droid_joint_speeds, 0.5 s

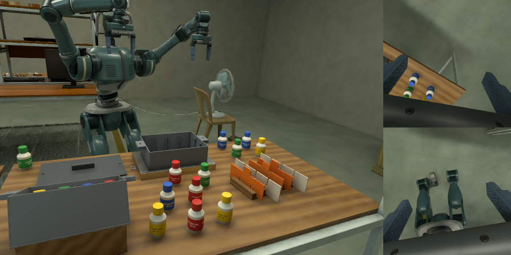R joints 152 28 -121 90 -38 97 -131, 389 -144 434, 0 0 -100, 0 -100 0, 110. L joints 140 34 -125 67 -52 103 -155, 498 279 412, 0 0 -100, 0 100 0, 110. Torso joints 409. Base. Camera 1499 -772 492, -67 67 -32, 70 71 6

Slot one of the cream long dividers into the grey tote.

[0.01, 0.00, 0.00, 0.01, 0.00, 0.00, 0.00, 0.00, 0.01, 0.01, 0.00, 0.01, 0.00, 0.00, 0.01, 0.00, 0.000, 0.152, 0.024, -0.126]
